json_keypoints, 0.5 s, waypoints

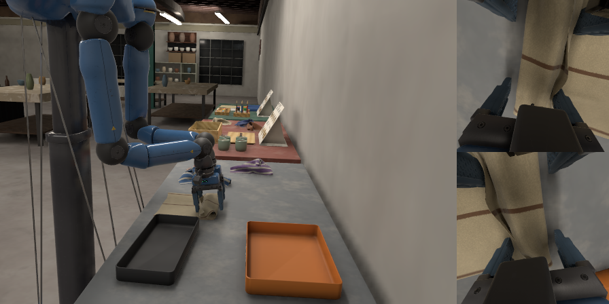R 392 -5 823, 15 0 -99, 99 0 15, 78. L 392 107 823, 15 0 -99, -99 1 -15, 78. Base. Camera 517 -1359 1342, -4 97 -22, 100 5 4
{"right": {"points": [374.8, -5.3, 941.8, 343.5, -5.4, 815.9, 440.9, -5.4, 830.2]}, "left": {"points": [373.5, 107.5, 941.8, 343.1, 107.4, 815.8, 440.0, 106.8, 830.5]}, "base": [0.0, 0.0, 0.000]}

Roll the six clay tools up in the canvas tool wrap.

{"right": {"points": [396.9, -4.7, 933.1, 346.9, -4.9, 815.2, 436.2, -4.8, 811.2]}, "left": {"points": [395.4, 107.0, 933.1, 346.0, 107.3, 815.1, 434.9, 106.9, 811.4]}, "base": [0.0, 0.1, 0.000]}
